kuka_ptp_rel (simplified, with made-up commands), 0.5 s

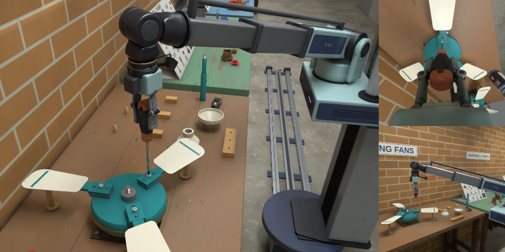R joints -46 104 212 214 0 -104 -14, 645 623 1155, 0 0 -100, -87 50 0, 35. Torso joints 683. Base. Camera 448 1321 1601, 11 -83 -54, -99 -14 2

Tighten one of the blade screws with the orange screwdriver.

PTP_REL {A1 -0.20, A2 0.03, A3 -1.4, A4 -1.4, A5 -0.05, A6 0.53, A7 59.09}
GRIP(25.2)
